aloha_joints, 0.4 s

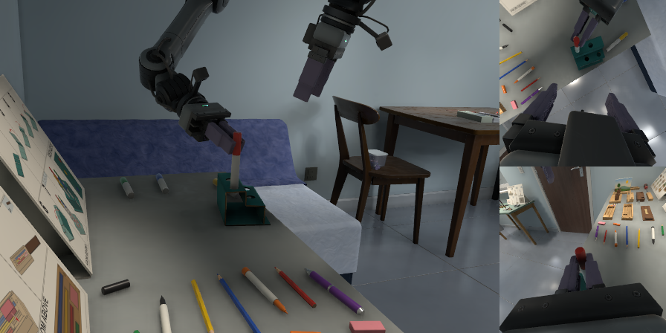R joints -18 41 -37 91 -62 14 155, 77 -104 162, -27 88 -39, 95 30 0, 15. L joints -60 12 -70 125 65 -32 -63, -36 -22 278, 21 -23 -95, -75 -66 0, 94. Torso joints 661. Base. Camera 483 683 362, -48 -84 -26, -88 48 6
[-1.049, 0.214, -1.221, 2.175, 1.143, -0.559, -1.097, 1.00, -0.310, 0.719, -0.638, 1.588, -1.075, 0.236, 2.712, 0.16, 0.661, 0.000, 0.000, 0.000]

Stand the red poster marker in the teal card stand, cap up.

[-1.048, 0.215, -1.221, 2.176, 1.143, -0.560, -1.097, 1.00, -0.276, 0.686, -0.669, 1.495, -1.079, 0.252, 2.660, 0.13, 0.661, 0.000, 0.000, 0.000]
